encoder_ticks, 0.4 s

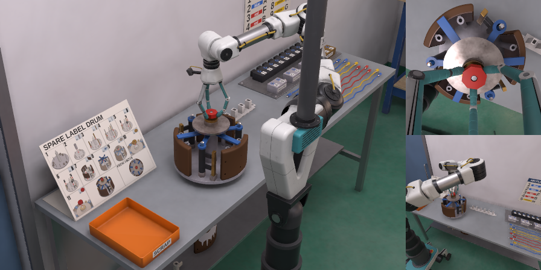R joints 123 50 -114 126 108 -81 165, 468 -191 256, -2 -1 -100, -9 -100 1, 39, tips 0 -26 199, 24 14 199, -21 12 199. Torso joints 400. Base. Camera -716 1335 1463, 52 -65 -56, -78 -63 1
3451,2621,752,3483,3278,1126,3928,39,0,-26,199,24,14,199,-21,12,199,400,0,0,2048

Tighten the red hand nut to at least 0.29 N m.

3446,2622,758,3480,3276,1121,3874,25,0,-21,198,18,10,198,-15,9,198,400,0,0,2048
